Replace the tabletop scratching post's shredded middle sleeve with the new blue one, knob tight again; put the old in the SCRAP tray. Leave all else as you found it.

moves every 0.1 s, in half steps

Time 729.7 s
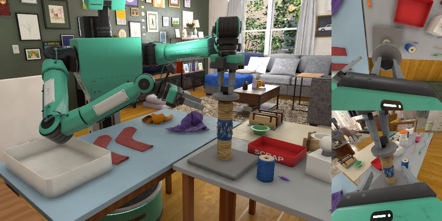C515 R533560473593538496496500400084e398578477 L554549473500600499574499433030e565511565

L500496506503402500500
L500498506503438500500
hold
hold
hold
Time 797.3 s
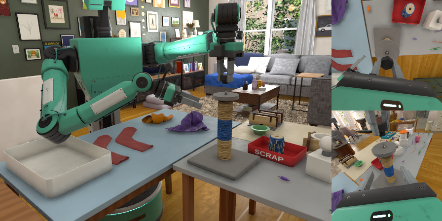C515 R531559473593538496496500400079e396577476 L552539472500600500560500420030e562505563

hold
hold
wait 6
L499502501
L500508503
L502518504
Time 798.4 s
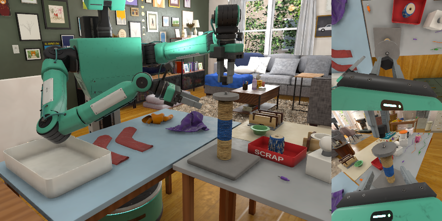C515 R531559473593538496496500400079e396577476 L553540473500600500560500420030e563505563

L503524505
L503524505
L500522506
L497520503
L497514500
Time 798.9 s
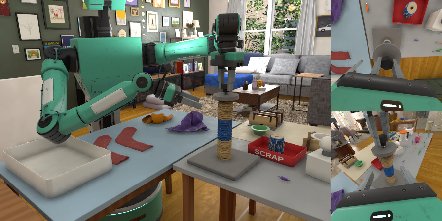C515 R531559474593538496496500400079e396577476 L554547473500600500560500420030e564509565

L497510500
L496506502
hold
hold
L496502502500544500500
L496502502501590501500
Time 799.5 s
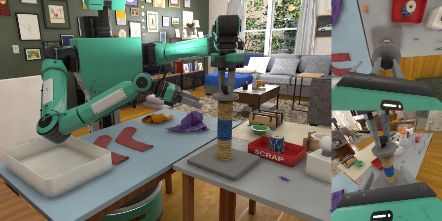C515 R531559474593538496496500400079e396577476 L554548473501600500549500413030e564509565

L496502502501610501500
L496502502501612501500
L496502502501612501500
L497502500501612501500
L497502500501610501500
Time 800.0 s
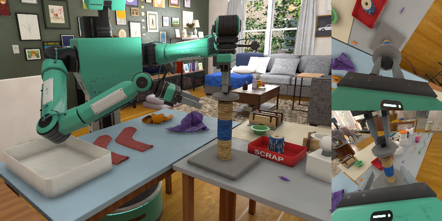C515 R531559474593538496496500400079e396577476 L554548473501600499451500413030e565510565

L497502500501610501500
L496502499501612501500
L496502499501610501500
L496502499501612501500
L496502499503612500500
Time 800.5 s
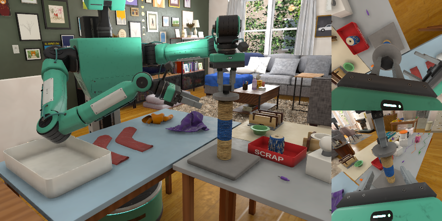C515 R531559474593538496496500400079e396577476 L554548473500600499400500496030e565511565

L496502499503612500500
L493502499503612500500
L493502499503612500500e494498489
L493502499503612500500
L493502499503612500500
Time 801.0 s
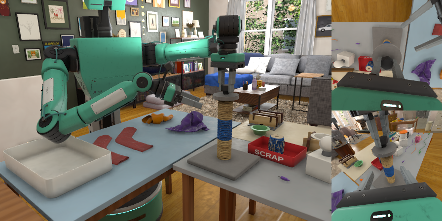C515 R532559474593538496496500400079e396577476 L554548473500600499445501583030e565511565

L493502499503612500500
L493502499501610501500
L493502499501610501500
L492502500500612500500
L492502500500612500500
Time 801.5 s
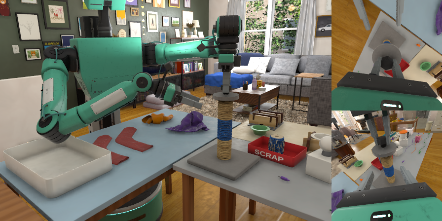C515 R531559474593538496496500400079e396577476 L554548473500600499542501591030e565512565

L492502500503612500500
L493502502503612500500
L493502502500612500500
L493502502501604501500
L493502502503564500500
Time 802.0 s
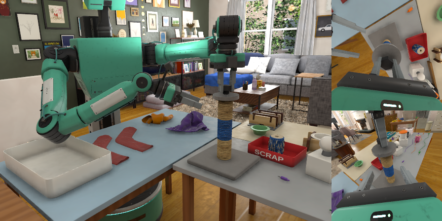C515 R531559473593538496496500400079e396577476 L554548473500600500599500513030e565512564

L493502502501524499500
hold
hold
L495502503501502499515
hold
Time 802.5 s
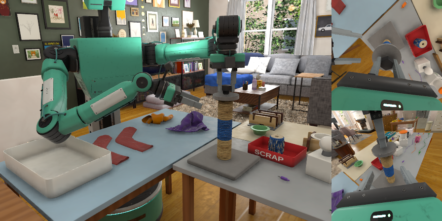C515 R531559474593538496496500400079e396577476 L554548473500600500600500502044e565512564

hold
L497498500500500500500
L497498500500476500500
L497498500500434500500
L499496501500404500500e497494497
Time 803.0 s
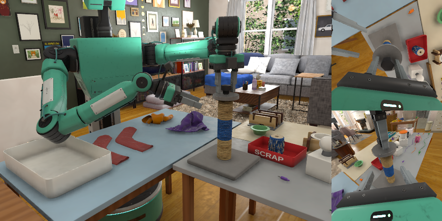C515 R531559473593538496496500400079e396577476 L553549473500600500594500533045e564513564

L499496501500394500500
L499496501499392499500
L496498502500392497500
L499498501500392500500
L497498500500392500500
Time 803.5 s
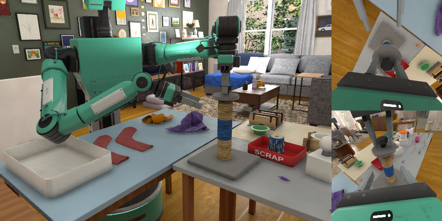C515 R531559473593538496496500400079e396577476 L554548473500600500522500598045e564511564

L499498501500392500500
L497496503499394499500
L499496501499394499500
L497498500500394500500
L497498500500392500500
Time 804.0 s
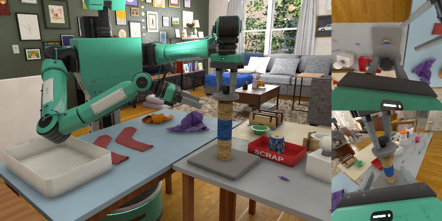C515 R531559474593538496496500400079e396577476 L554548473500600500430500571045e564511564

L499498501501392499500
L499496501500392497500
L496496502499394499500
L497498503499392499500
L499498501500392500500e497494497
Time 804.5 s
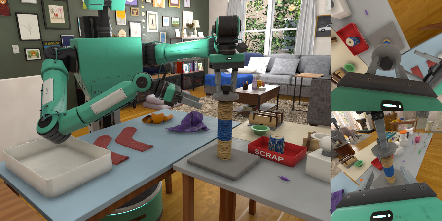C515 R531559474593538496496500400079e396577476 L554548473500600500402500478045e565511565

L497498500500392500500
L497496500500392500500
L499498501501394499500
L499498501501394499500
L499498501500394497500
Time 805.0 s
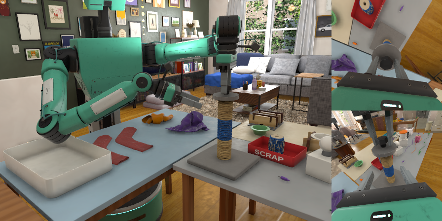C515 R531559473593538496496500400079e396577476 L554548473500600500466500406045e564510564

L497498503499394499500
L497496503499392499500
L497496500500392500500
L497498500500418500500
L497498500500458500500
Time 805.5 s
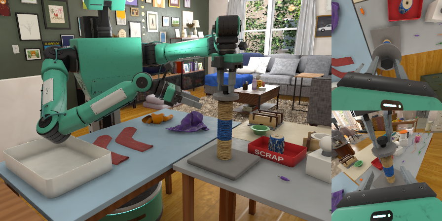C515 R531559473593538496496500400079e396577476 L554548473500600500550500414045e564510565

L499498501
hold
hold
L497498503500500500460
L497498503500500500460
L497498500500502500460
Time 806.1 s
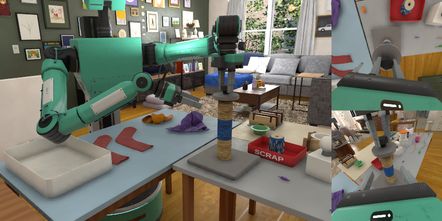C515 R531559473593538496496500400079e396577476 L554548473500600500552500415031e564510565

hold
L496498502500524500500
L496498502500566500500
L497498503500598500500
L499498501500608500500
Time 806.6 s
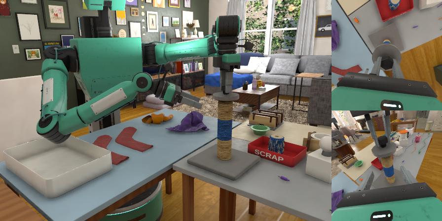C515 R531559474593538496496500400079e396577476 L554548473500600500511500401030e564510565

L497498500500608500500
L497498500500606500500
L497498500500608500500
L497498500501608501500
L497498500501606501500
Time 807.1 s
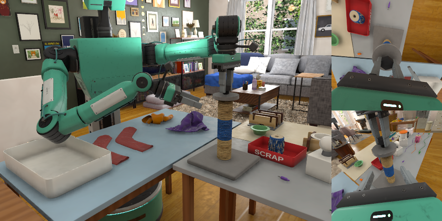C515 R531559474593538496496500400079e396577476 L554548474500600500422500437030e565511565

L497498500501608501500e495494493
L496498499501608501500
L496498499501608501500
L496498499501608501500
L496498499501608501500
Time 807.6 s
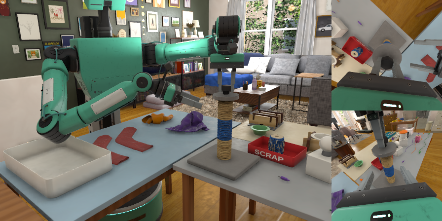C515 R532559474593538496496500400079e396577476 L554548474500600499405501532030e565511565

L496498499501608501500
L496498499501608501500
L493498499501606501500
L493498499503608500500
L493498499503610500500
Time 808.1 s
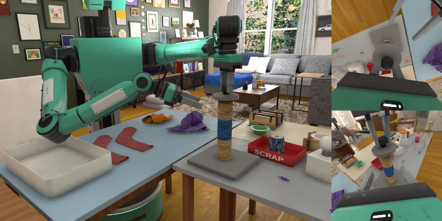C515 R532559474593538496496500400079e396577476 L554548473500600499477501597030e565511565

L493498499503608500500
L494498500503608500500
L493498502503608500500
L493498502503608500500
L493498502503606500500
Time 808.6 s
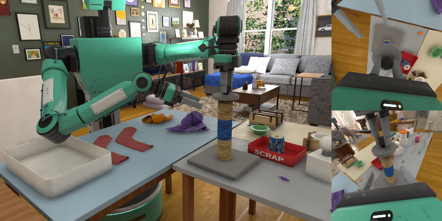C515 R531559473593538496496500400079e396577476 L554548473500600499571501571030e565512565

L493498502503606500500
L493498502503608500500
L493498502501584499500
L495498503501542499500
hold
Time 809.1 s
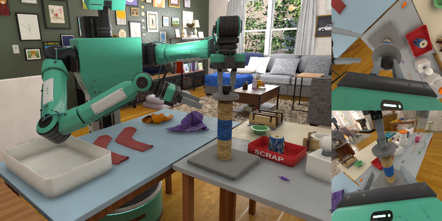C515 R531559473593538496496500400079e396577476 L554548473500600499600500501030e565512564

hold
L495498503501500499515
hold
hold
hold
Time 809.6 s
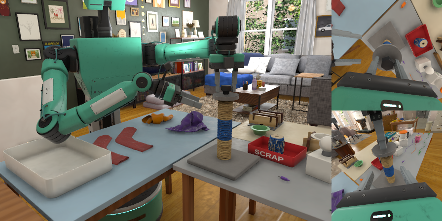C515 R531559474593538496496500400079e396577476 L553548473500600500600500500045e564512564

L500498500500492500500
L499498501500454500500
L497498500500414500500
L497498500500396500500e497494497
L499498501500394500500
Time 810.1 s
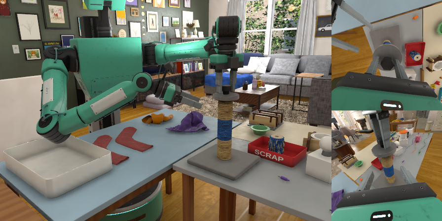C515 R531559474593538496496500400079e396577476 L554548473500600500586500551045e564512564

L499496501499394499500
L499498501500392497500
L499498501500392500500
L496498502500394500500
L497498503500394500500
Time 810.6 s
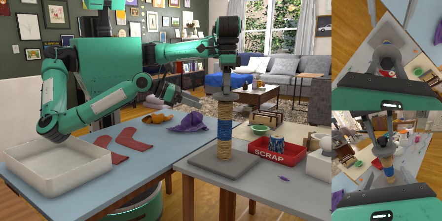C515 R531559473593538496496500400079e396577476 L554548473500600500503500600045e564511564

L497496500499394499500
L499496501499394499500
L499498501500392500500
L499498501500392500500
L497498500501394499500
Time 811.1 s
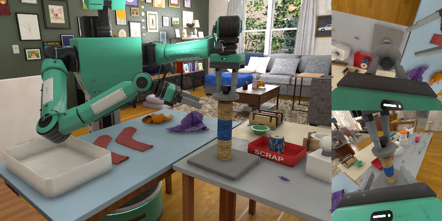C515 R531559474593538496496500400079e396577476 L554548473500600500417500556045e564511564

L496498502500392497500
L496498502499392499500
L499496501499394499500
L499498501500394500500e497496497
L499498501500394500500
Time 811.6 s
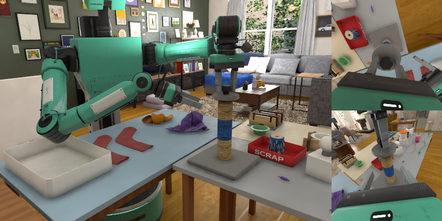C515 R531559474593538496496500400079e396577476 L554548473500600500408500460045e564511565

L499496501500392500500
L497496503501392499500
L496498502500392497500
L497498500499392499500
L499498501500394500500
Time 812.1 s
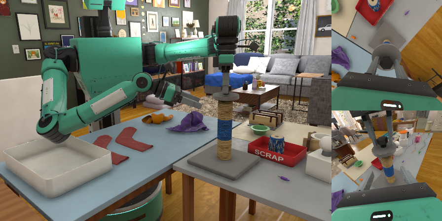C515 R531559473593538496496500400079e396577476 L554548473500600500485500401045e565510565

L499498501500394500500
L497498500501400499500
L499498501500436500500
L497498503500476500500
hold
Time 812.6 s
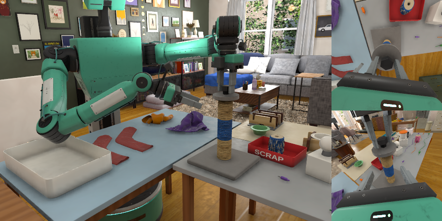C515 R531559473593538496496500400079e396577476 L554548473500600500551500414045e565510565

L497498500
L497498500500502500460
L497498500500500500460
L499498501500500500460
hold
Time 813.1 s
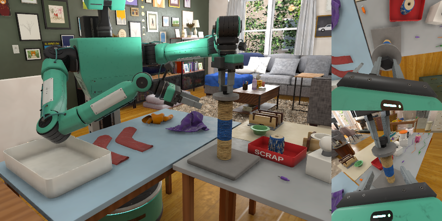C515 R531559473593538496496500400079e396577476 L554548473500600500551500414030e564510564

L499498501499508499500
L497498503500544500500
L497498503500584500500
L497498503500604500500
L497498503500606500500
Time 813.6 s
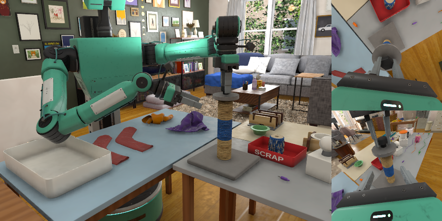C515 R531559473593538496496500400079e396577476 L554548473500600500500500400030e564511565

L499498501500606500500
L499498501500608500500
L499498501500608500500
L499498501501608501500e495494493
L497498500501608501500
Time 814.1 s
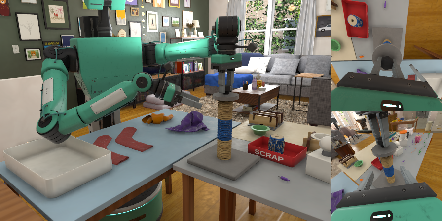C515 R531559474593538496496500400079e396577476 L554548474501600500416500446030e565511565

L497498500501606501500
L497498500501606501500
L497498500501608501500
L497498500501608501500
L497498500501608501500
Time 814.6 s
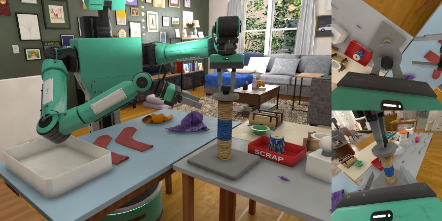C515 R531559474593538496496500400079e396577476 L554548474500600499410501543030e565511565

L497498500503608500500
L496498499503608500500
L494498500503606500500
L494498500503608500500
L494498500503606500500
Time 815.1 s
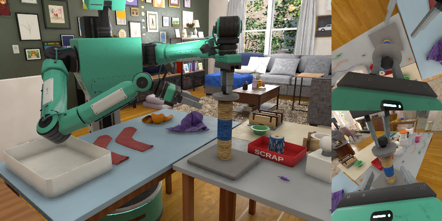C515 R532559474593538496496500400079e396577476 L554548473500600499488501599030e565512565

L494498500503606500500
L494498500503608500500
L494498500503608500500
L494498500503606500500
L496498502501606499500
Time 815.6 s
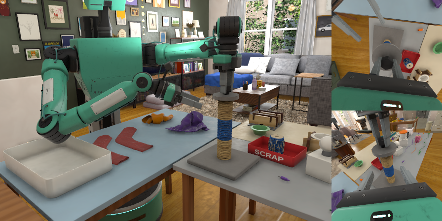C515 R531559474593538496496500400079e396577476 L554549473499600499577501564030e565512565

L495498503501608499500
L495498503501602499500
L496498502501564499500
hold
L496498502501504499500
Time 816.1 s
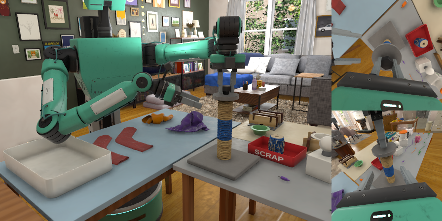C515 R531559474593538496496500400079e396577476 L554549473499600499600501501030e565513564

hold
hold
L497498503501498499515
hold
hold
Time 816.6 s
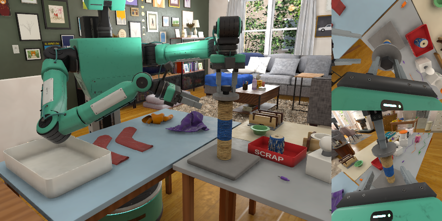C515 R531559474593538496496500400079e396577476 L554549473499600500600501500045e565513564

hold
L497498500501492499500
L497498500501456499500
L497496503499416499500e498494496
L497496503499396499500
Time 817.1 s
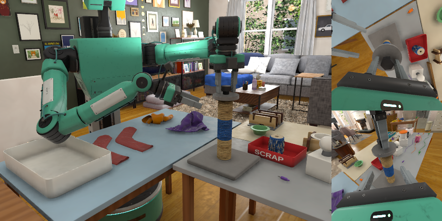C515 R531559473593538496496500400079e396577476 L554549473500600500595500532045e564512564

L499498501499392499500
L497500500500392500500
L499498501500394500500
L499496501500394500500
L499496501499392499500
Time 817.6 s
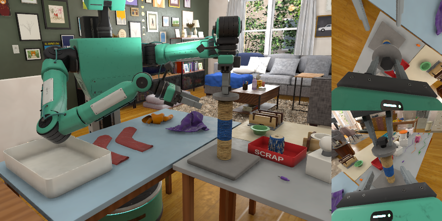C515 R531559473593538496496500400079e396577476 L554548473500600500523500597045e564512564

L496498502499392499500
L496498502500392500500
L499498501500394500500
L499498501501394499500
L499498501501392499500
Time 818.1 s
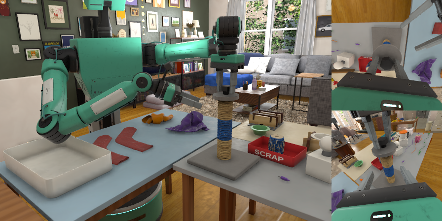C515 R531559474593538496496500400079e396577475 L554549473500600500430500572045e564512564

L497498500499392499500
L499498501499394499500e499492499
L497498503499392499500
L496496502499394499500
L497498500500394500500
